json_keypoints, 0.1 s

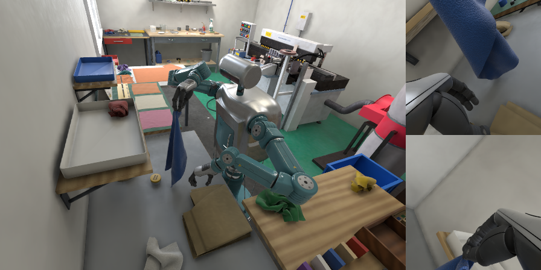R 460 116 461, 43 31 -85, 68 50 53, 0, tips 15 40 125, 21 46 124, 5 53 127. L 399 276 142, -1 0 -100, -92 39 1, 40, tips 15 -19 124, 21 -74 125, 4 -74 125. Base. Camera 663 806 860, -34 -73 -59, -92 37 7
{"right": {"points": [409.0, 78.6, 562.4, 453.6, 111.0, 455.4, 467.3, 121.0, 466.0], "thumb": [14.5, 40.0, 125.0], "index": [20.8, 45.9, 124.1], "middle": [4.7, 53.1, 126.9]}, "left": {"points": [399.9, 275.7, 262.3, 371.7, 287.7, 142.5, 426.9, 264.0, 142.1], "thumb": [15.2, -19.4, 124.0], "index": [21.3, -74.4, 125.4], "middle": [4.2, -74.5, 125.1]}, "base": [0.0, 0.0, 0.000]}

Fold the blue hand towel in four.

{"right": {"points": [411.3, 75.8, 536.8, 453.0, 106.1, 428.0, 466.9, 116.3, 438.0], "thumb": [19.0, 74.6, 107.5], "index": [18.6, 27.4, 114.0], "middle": [4.9, 39.9, 119.5]}, "left": {"points": [399.9, 275.7, 262.2, 371.6, 287.7, 142.4, 426.9, 264.0, 142.1], "thumb": [15.3, -19.0, 124.0], "index": [21.3, -74.8, 125.4], "middle": [4.2, -74.4, 125.2]}, "base": [-0.1, 0.0, 0.000]}
